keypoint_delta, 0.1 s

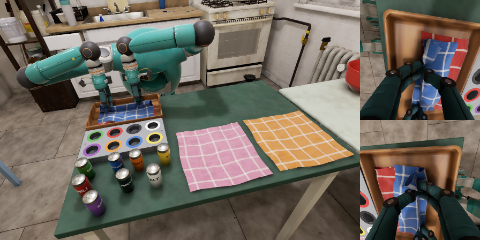R -349 439 689, 3 99 -13, -21 14 97, 0, tips 0 -7 146, 12 2 146, -12 5 148. L -218 437 718, 3 99 -13, 22 -14 -97, 0, tips 0 5 146, 12 -5 148, -12 -4 147. Base. Camera 480, -4 61 79, 100 6 0

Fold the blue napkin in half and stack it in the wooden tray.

R499491498500500504500500504t500533478i500479488m500472484 L501491498500501498498501507t500468478i500528483m500523486 B500500500
